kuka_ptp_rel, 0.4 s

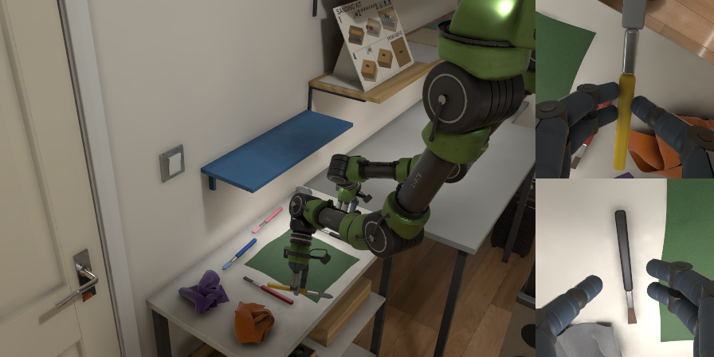R joints -7 18 56 -40 -81 -77, 553 -236 88, 0 0 -100, -5 100 0, 39, tips 0 -29 146, 12 27 147, -12 27 147. L joints -20 14 61 -28 -103 -46, 475 134 82, 0 0 -100, -41 91 0, 9, tips 0 14 145, 12 -12 147, -12 -12 146. Torso joints 844. Camera -189 1071 1093, 55 -67 -50, -76 -64 1

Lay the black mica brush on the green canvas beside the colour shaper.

R: GRIP(39.7)
L: PTP_REL {A1 -2.66, A2 -0.91, A3 1.72, A4 -5.09, A5 6.19, A6 -10.89}
L: GRIP(0.0)
